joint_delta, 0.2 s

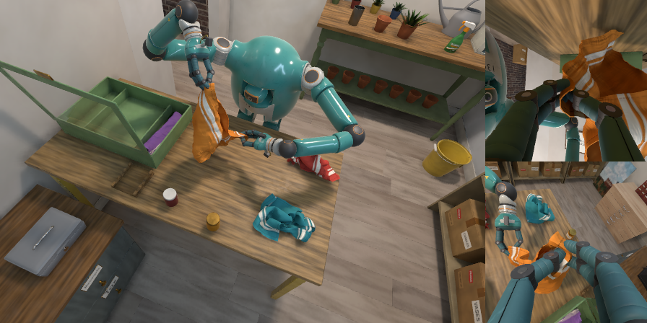R joints 110 67 -26 107 95 -92 89, 495 -108 462, 53 52 -67, 84 -41 35, 0, tips 0 -7 146, 12 4 147, -12 4 147. L joints 79 68 -58 110 -37 52 18, 409 29 166, -28 -87 -40, 95 -30 -1, 0, tips 0 7 146, 12 -3 147, -12 -5 147. Torso joints 417. Base. Camera 1133 219 1021, -57 -14 -81, -36 93 9

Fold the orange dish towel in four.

R500504494490512487577501t500524486i500481490m500482490 L525539501513495509539500t500477487i500518490m500517491 B500500500
